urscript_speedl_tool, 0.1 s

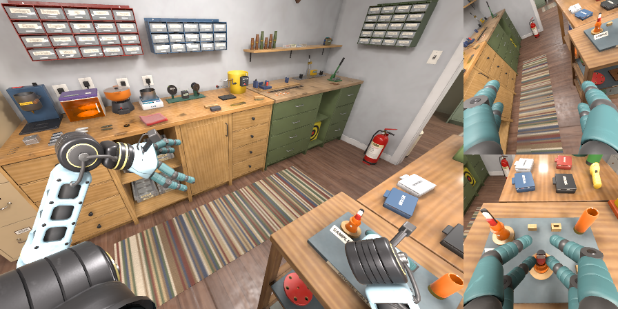R 387 471 242, 66 65 39, 51 0 -86, 24, tips 19 -20 131, 19 20 131, -19 15 133, -19 -15 133. L -145 314 409, 64 55 54, 41 35 -84, 112, tips 19 66 131, 19 -66 131, -19 -66 131, -19 66 131. Base. Camera 1446, 0 57 82, 100 0 0

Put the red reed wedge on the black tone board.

speedl(in_tool([0.007, -0.010, -0.024, 0.26, 0.06, -0.54]), a=5) # right
rq_move(206) # right
set_thumb([0.000, 0.000, 0.000]) # right
set_index([0.000, 0.000, 0.000]) # right
set_middle([0.000, 0.044, -0.009]) # right
set_ring([0.000, -0.044, -0.009]) # right
speedl(in_tool([0.000, 0.000, 0.000, 0.00, 0.00, 0.00]), a=5) # left
rq_move(0) # left
set_thumb([0.000, 0.000, 0.000]) # left
set_index([0.000, 0.000, 0.000]) # left
set_middle([0.000, 0.000, 0.000]) # left
set_ring([0.000, 0.000, 0.000]) # left
set_base([0.000, 0.000, 0.00])
